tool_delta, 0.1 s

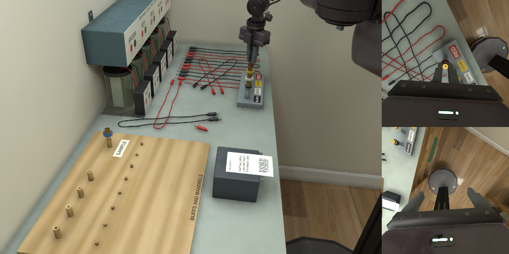R 486 312 972, 0 100 0, 93 0 36, 110. L 243 541 1229, 0 100 1, 68 0 -73, 13. Base. Camera 635, 1 58 82, 100 -1 0

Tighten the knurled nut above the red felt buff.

R500500501500500500500 L499501506499500557487 B500500500
